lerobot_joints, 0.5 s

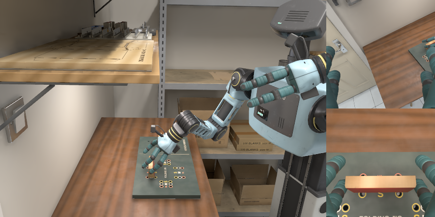R joints 10 21 -28 124 -7 -94 138, 498 -196 73, 63 -20 -75, -30 -95 0, 88, tips 19 -52 131, 19 52 131, -19 53 131, -19 -54 131. L joints 45 72 15 139 -81 84 -78, 377 212 459, 75 -47 -45, -62 -74 -26, 112, tips 19 66 131, 19 -66 131, -19 -66 131, -19 66 131. Torso joints 771. Base. Camera 754 699 635, -31 -89 -35, -95 32 2
{"right_j1.pos": 10.3, "right_j2.pos": 21.4, "right_j3.pos": -28.0, "right_j4.pos": 124.0, "right_j5.pos": -6.5, "right_j6.pos": -94.5, "right_j7.pos": 137.7, "right_grip.pos": 79, "right_thumb_x.pos": 18.6, "right_thumb_y.pos": -52.3, "right_thumb_z.pos": 131.2, "right_index_x.pos": 18.6, "right_index_y.pos": 52.0, "right_index_z.pos": 130.9, "right_middle_x.pos": -18.6, "right_middle_y.pos": 53.3, "right_middle_z.pos": 131.3, "right_ring_x.pos": -18.6, "right_ring_y.pos": -53.5, "right_ring_z.pos": 131.0, "left_j1.pos": 45.2, "left_j2.pos": 71.6, "left_j3.pos": 15.5, "left_j4.pos": 139.4, "left_j5.pos": -81.0, "left_j6.pos": 84.2, "left_j7.pos": -78.3, "left_grip.pos": 100, "left_thumb_x.pos": 18.6, "left_thumb_y.pos": 66.1, "left_thumb_z.pos": 131.0, "left_index_x.pos": 18.6, "left_index_y.pos": -66.1, "left_index_z.pos": 131.0, "left_middle_x.pos": -18.6, "left_middle_y.pos": -66.1, "left_middle_z.pos": 131.0, "left_ring_x.pos": -18.6, "left_ring_y.pos": 66.2, "left_ring_z.pos": 131.0, "t1.pos": 770.9, "forward.pos": 0.0, "left.pos": 0.0, "turn_left.pos": 0.0}

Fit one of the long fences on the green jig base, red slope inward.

{"right_j1.pos": 9.6, "right_j2.pos": 21.5, "right_j3.pos": -28.1, "right_j4.pos": 123.0, "right_j5.pos": -7.0, "right_j6.pos": -93.0, "right_j7.pos": 138.0, "right_grip.pos": 79, "right_thumb_x.pos": 18.6, "right_thumb_y.pos": -52.7, "right_thumb_z.pos": 131.1, "right_index_x.pos": 18.6, "right_index_y.pos": 52.0, "right_index_z.pos": 130.8, "right_middle_x.pos": -18.6, "right_middle_y.pos": 33.2, "right_middle_z.pos": 132.8, "right_ring_x.pos": -18.6, "right_ring_y.pos": -31.5, "right_ring_z.pos": 132.0, "left_j1.pos": 45.2, "left_j2.pos": 71.6, "left_j3.pos": 15.4, "left_j4.pos": 139.3, "left_j5.pos": -81.0, "left_j6.pos": 84.1, "left_j7.pos": -78.3, "left_grip.pos": 100, "left_thumb_x.pos": 18.6, "left_thumb_y.pos": 66.1, "left_thumb_z.pos": 131.0, "left_index_x.pos": 18.6, "left_index_y.pos": -66.2, "left_index_z.pos": 131.0, "left_middle_x.pos": -18.6, "left_middle_y.pos": -66.2, "left_middle_z.pos": 131.0, "left_ring_x.pos": -18.6, "left_ring_y.pos": 66.2, "left_ring_z.pos": 131.0, "t1.pos": 770.9, "forward.pos": 0.1, "left.pos": 0.1, "turn_left.pos": 0.0}
